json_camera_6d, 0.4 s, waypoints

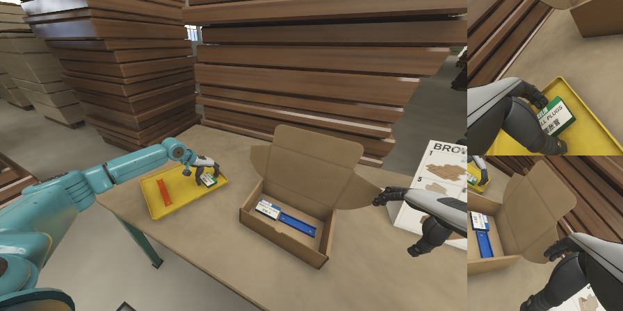R 354 150 341, 5 67 74, -4 -74 68, 88, tips 15 -4 125, 21 98 125, 4 99 125. L -115 103 693, 0 81 59, -78 37 -51, 71, tips 15 -4 125, 21 -89 126, 4 -90 125. Base. Head 24 37. Camera 1336, 0 -80 -59
{"right": {"position": [0.354, 0.150, 0.341], "rotation": [-0.998, 0.064, 0.011, -0.039, -0.736, 0.676], "gripper": 0.088, "thumb": [0.015, -0.004, 0.125], "index": [0.021, 0.098, 0.125], "middle": [0.004, 0.099, 0.125]}, "left": {"position": [-0.115, 0.103, 0.693], "rotation": [0.631, 0.457, -0.627, -0.776, 0.373, -0.509], "gripper": 0.071, "thumb": [0.015, -0.004, 0.125], "index": [0.021, -0.089, 0.126], "middle": [0.004, -0.090, 0.125]}, "base": [0.000, 0.000, 0.000], "head": [0.423, 0.637]}

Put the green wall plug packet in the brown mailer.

{"right": {"position": [0.354, 0.150, 0.341], "rotation": [-0.998, 0.063, 0.011, -0.039, -0.736, 0.676], "gripper": 0.088, "thumb": [0.015, -0.005, 0.125], "index": [0.021, 0.098, 0.125], "middle": [0.004, 0.098, 0.125]}, "left": {"position": [-0.114, 0.105, 0.695], "rotation": [0.631, 0.458, -0.626, -0.776, 0.374, -0.508], "gripper": 0.063, "thumb": [0.015, -0.008, 0.125], "index": [0.021, -0.085, 0.126], "middle": [0.004, -0.085, 0.125]}, "base": [0.000, 0.000, 0.000], "head": [0.423, 0.637]}
